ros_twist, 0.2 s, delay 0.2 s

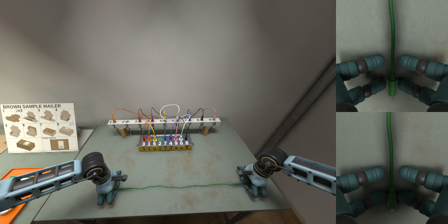R 358 -389 792, 0 5 -100, 100 1 0, 16, tips 19 -16 109, 19 16 109, -19 15 108, -19 -16 108. L 356 242 792, 0 -4 -100, -100 0 0, 16, tips 19 16 109, 19 -16 109, -19 -16 108, -19 15 108. Base. Camera 139 -3 1395, 81 -3 -59, -3 -100 0

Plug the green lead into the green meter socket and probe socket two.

right_twist: {linear: {x: 0.000, y: 0.000, z: 0.000}, angular: {x: 0.00, y: 0.00, z: 0.00}}
right_gripper: {position: 0.006}
right_thumb: {thumb_x: 0.000, thumb_y: 0.013, thumb_z: 0.000}
right_index: {index_x: 0.000, index_y: -0.013, index_z: 0.000}
right_middle: {middle_x: 0.000, middle_y: -0.009, middle_z: 0.001}
right_ring: {ring_x: 0.000, ring_y: 0.010, ring_z: 0.001}
left_twist: {linear: {x: 0.000, y: 0.000, z: 0.000}, angular: {x: 0.00, y: 0.00, z: 0.00}}
left_gripper: {position: 0.006}
left_thumb: {thumb_x: 0.000, thumb_y: -0.013, thumb_z: 0.000}
left_index: {index_x: 0.000, index_y: 0.012, index_z: 0.000}
left_middle: {middle_x: 0.000, middle_y: 0.010, middle_z: 0.000}
left_ring: {ring_x: 0.000, ring_y: -0.009, ring_z: 0.001}
cmd_vel: {linear: {x: 0.000, y: 0.000}, angular: {z: 0.00}}
